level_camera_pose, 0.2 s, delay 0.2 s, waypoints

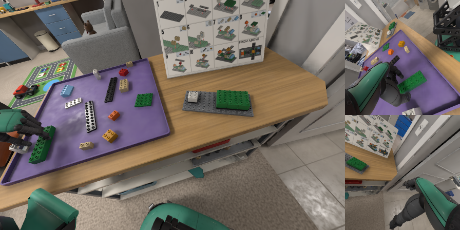R 368 68 32, 0 100 0, 35 0 93, 96, tips 15 -12 123, 21 106 124, 4 106 125, -13 107 122, -28 104 102. L -478 310 177, 0 100 0, -95 0 -30, 28, tips 15 -17 124, 15 -77 125, 6 -43 74, -10 -40 66, -22 -39 59. Base. Camera 347, -10 79 60, 99 13 0
R592517258500600500535500593096t500500500i500500500m500500500r500500500l500500500 L381577294500600500405500470028t500500500i500500500m500500500r500500500l500500500 B500500500

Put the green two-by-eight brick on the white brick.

R592517258500600500535500594096 L381580294499600501405499470028t500501500i500501500m500500499r500500499l500499500
